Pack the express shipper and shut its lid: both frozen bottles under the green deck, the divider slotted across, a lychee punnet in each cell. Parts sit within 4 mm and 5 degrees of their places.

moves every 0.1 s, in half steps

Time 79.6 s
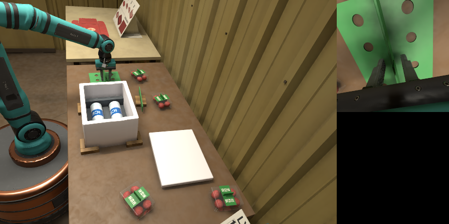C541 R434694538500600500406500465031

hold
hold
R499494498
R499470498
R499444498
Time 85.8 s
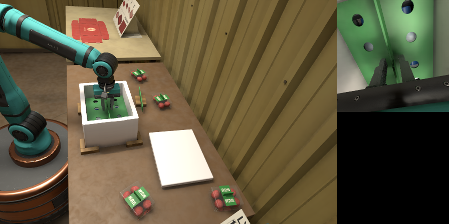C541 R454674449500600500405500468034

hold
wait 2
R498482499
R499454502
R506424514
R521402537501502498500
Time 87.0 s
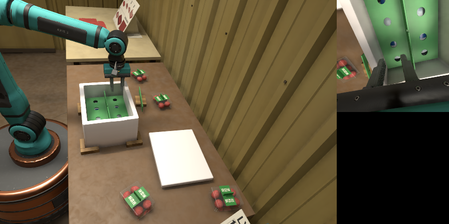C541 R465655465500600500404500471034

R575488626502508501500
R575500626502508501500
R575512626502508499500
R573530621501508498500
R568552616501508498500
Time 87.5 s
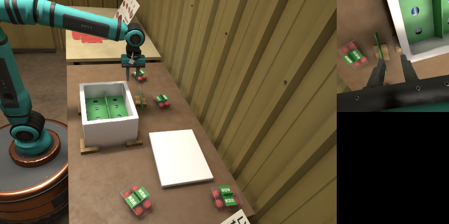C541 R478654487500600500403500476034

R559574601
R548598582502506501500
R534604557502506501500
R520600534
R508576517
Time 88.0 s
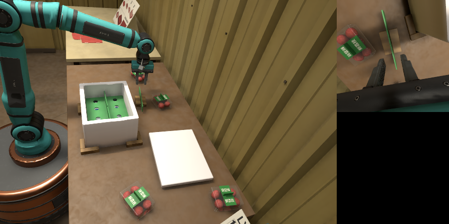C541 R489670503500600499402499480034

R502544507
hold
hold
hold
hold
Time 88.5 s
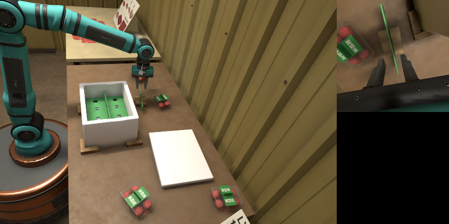C541 R489678505500600500402500481034

hold
R498524499
R498550499
R498568501
R498568499
R498558499
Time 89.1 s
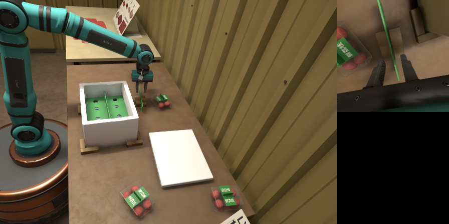C541 R490686505500600500402500481034

R498546499
R498530499
hold
hold
hold
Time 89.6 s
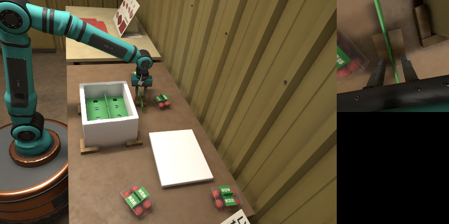C541 R489693505500600500402500481034

hold
R498498499501500498466
hold
hold
R498498499500500500500
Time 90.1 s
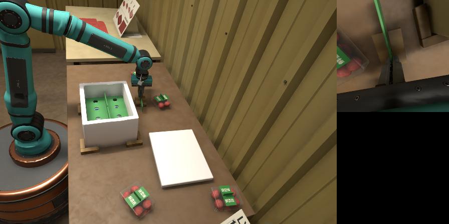C541 R489693505500600500402500481003

R500494500
R500470500
R498444499
R498426499500502500500
R496426499500506500500
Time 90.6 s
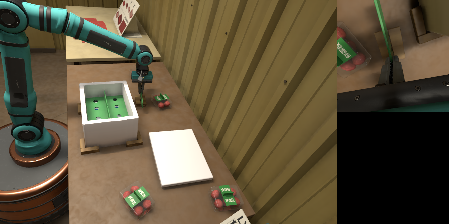C541 R489685505500600500402500481003

R498446499
hold
hold
hold
hold
R499464498500510500500
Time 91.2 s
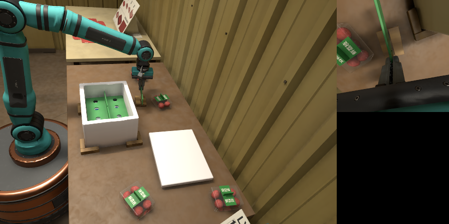C541 R489680505500600500401500484003

R499430498500520500500
R498398499500534500500
R498382499500544500500
R498378499500550500500
R497376497500552500500
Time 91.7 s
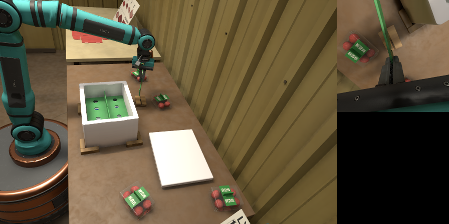C541 R489663505500600500400500505003

R495376495500552500500
R491378487500552500500
R480390468500552500500
R467408445500552500500
R455440421500552500500
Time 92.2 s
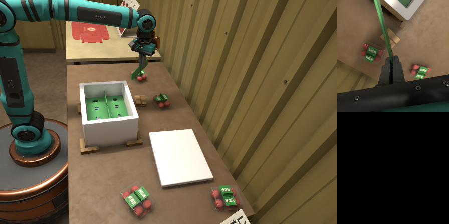C541 R487641501500600500408500539003

R447468407500552500500
R441492397500554500500
R440504394500554500500
R438510394500552500500
R440514394498552499500
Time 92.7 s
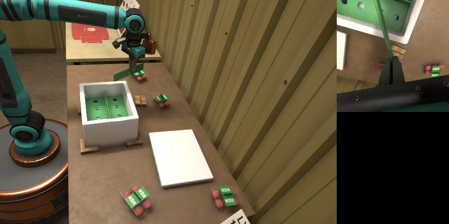C541 R478638484500600501426500567003

R440514392498552499500
R438516392498552499500
R437518390500552500500
R437524390500548500500
R442540399498538501500
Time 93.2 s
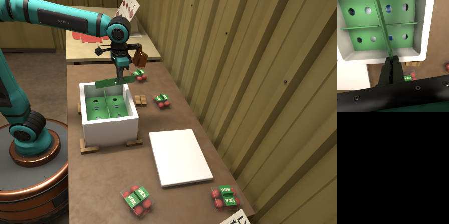C541 R465642461501600501456499590003

R452556417498528501500
R467568445
R481570470
R491568489
R497560497
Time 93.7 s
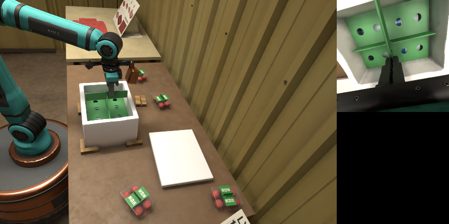C541 R459654451500600500467500595003

R498548499
R498538499
R498524499
hold
hold
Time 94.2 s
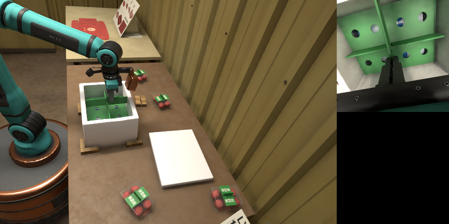C541 R459662450500600500467500595003

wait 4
R498498501
hold
hold
R498506501
R498516501
R499524502
R500528500
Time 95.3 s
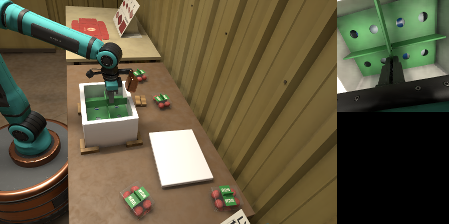C541 R458664451500600500467500595003

R498530499
R498530499
R498520499
hold
hold
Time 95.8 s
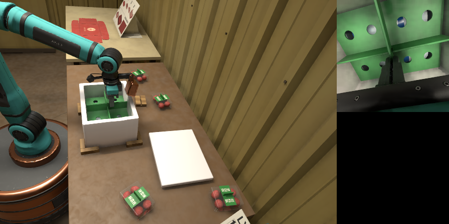C541 R459669451500600500467500595003

hold
hold
R498506501
R498516501
R498522501
R498524499
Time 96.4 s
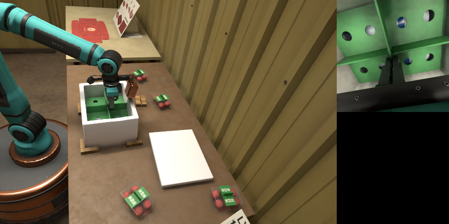C541 R459672451500600500467500595003

R498516499
hold
hold
hold
hold
R498498499500500500531
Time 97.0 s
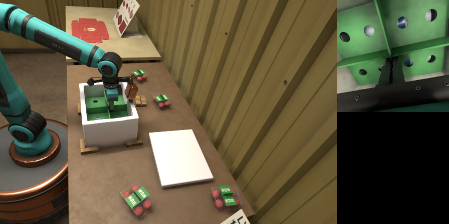C541 R459674451500600500467500595003

hold
hold
hold
R498482499
R500452500
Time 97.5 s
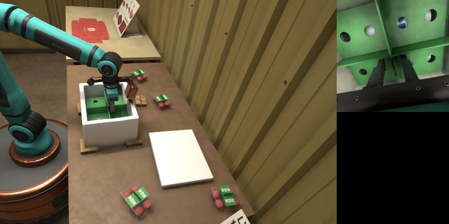C541 R458673451500600500467500595034

R503420490500504500500
R512396472500510500500
R522394444500520500500
R534408414500530500500
R542432391500538500500
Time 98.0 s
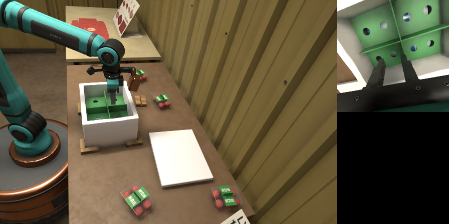C541 R462655442500600500478500598034

R548458376500544500500
R553478367498548499500
R554494363498548499500
R556506362498548499500
R556514362498548499500
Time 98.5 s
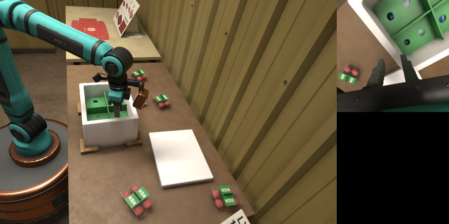C541 R473652417500600501509499600034

R556520364498548499500
R554526363498548499500
R553528365498548499500
R553530365500548500500
R553532365499548502500
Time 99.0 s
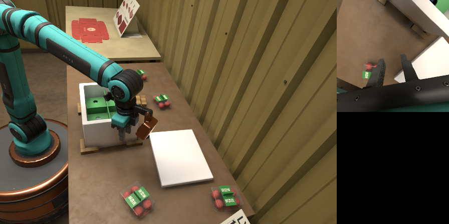C541 R483657390500600501540499592034

R553534365498548501500
R555536368498548499500
R555538368498548499500
R552540371498544499500
R551546373498540499500
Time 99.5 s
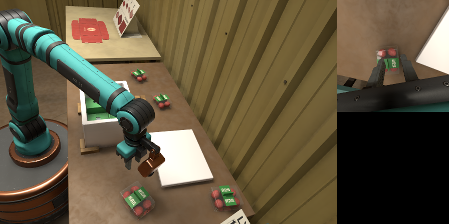C541 R494664365500600501567500575034

R545548390498530499500
R534550412
R522542442498510499500
hold
hold
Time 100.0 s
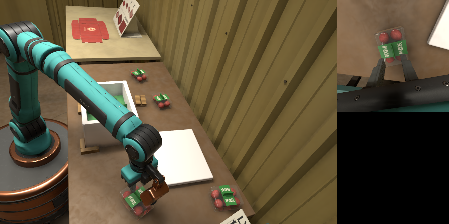C541 R500672350500600500575500567034

hold
hold
R500524500
R500550500
R500566500
R499568502
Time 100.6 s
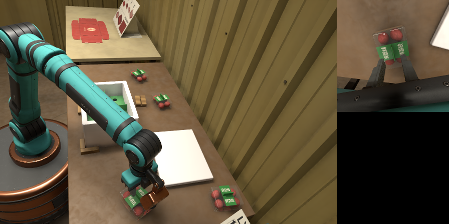C541 R500678350500600500575500566034

R499558502
R499546502
R498530501
hold
hold
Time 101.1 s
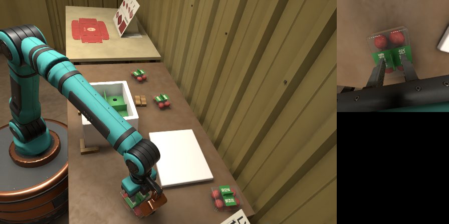C541 R500687350500600500575500567034

hold
hold
R498498501500500500466
hold
hold
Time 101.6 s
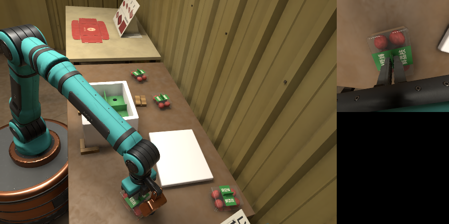C541 R500688350500600500575500567004

hold
R497492503
R491470512
R484444522500504500500
R476430535500510500500
R472434540500514500500
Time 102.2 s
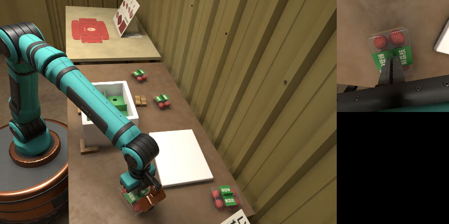C541 R499684352500600500575500566004

R476454533
hold
hold
hold
R498494501
hold
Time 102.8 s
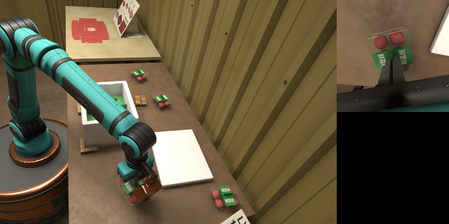C541 R496677357500600500579500562004

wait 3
R497494503
hold
hold
R484476522500510500500
R467454547500518500500
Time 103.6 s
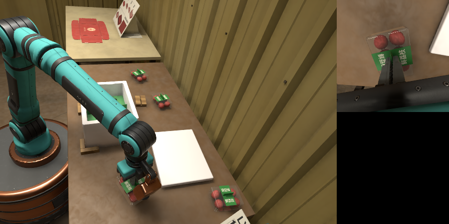C541 R495676358500600500580500560004

R449430573501528498500
R438416591501534498500
R433412600500536500500
R430412605500536500500
R427412607500532500500
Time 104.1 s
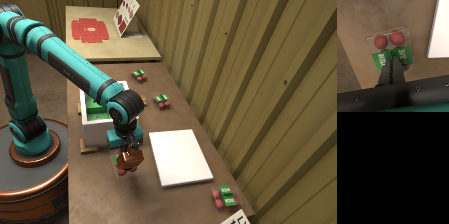C541 R484660376500600500591500540004

R427412609500524500500
R425414608502516501500
R424416610
R424418612
R423420614
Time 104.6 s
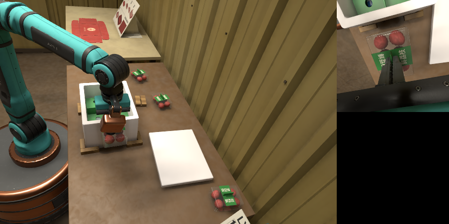C541 R470645397500600500595500532004

R421424615
R420432617
R417446621
R417464621
R424502612
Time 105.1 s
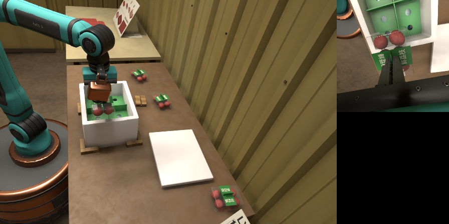C541 R455634420500600500595500532004

R434542596
R455572566
R473588538
R488596515
R495598505
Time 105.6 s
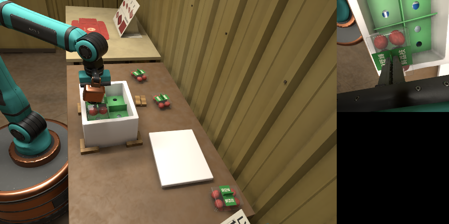C541 R448649430500600500595500532004

R496596501
R498592501
R498578501
R498562501
R498538499
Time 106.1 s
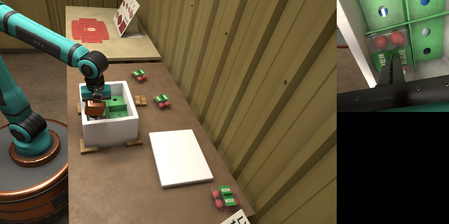C541 R448665430500600500595500532004

hold
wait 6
R498498499
hold
hold
R498500501500500500531
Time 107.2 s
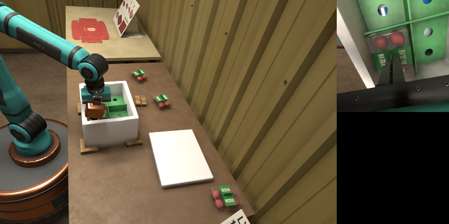C541 R448667430500600500595500532004

hold
hold
R498498499
R500480500
R502450499
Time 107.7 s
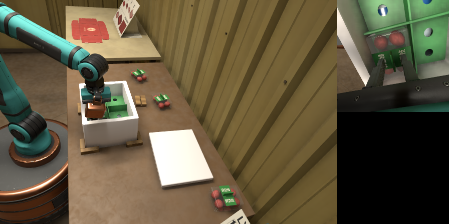C541 R448667430500600500595500532035

R522428487499496498500
R554422469497492497500
R588434451497484495500
R614454440496476493500
R628472433493468488500
